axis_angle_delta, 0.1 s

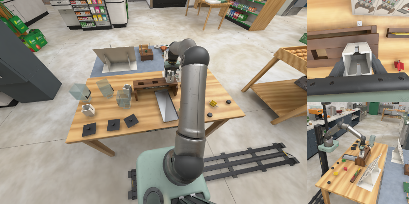R 670 -111 191, 0 0 -100, 0 -100 0, 58. Base. Camera 6 138 741, 59 -10 -80, -16 -99 0

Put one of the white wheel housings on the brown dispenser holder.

position: 0.0 0.0 0.0; rotation: -0.99 0.14 0.00 0.5; gripper: 7.3
